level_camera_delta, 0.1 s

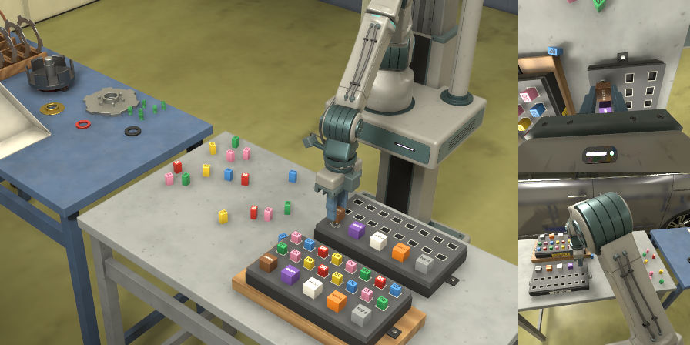R 172 1028 1348, 0 100 0, 65 0 76, 26. Camera 1107, 0 57 82, 100 0 0

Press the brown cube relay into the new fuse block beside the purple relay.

R500500500500500500474
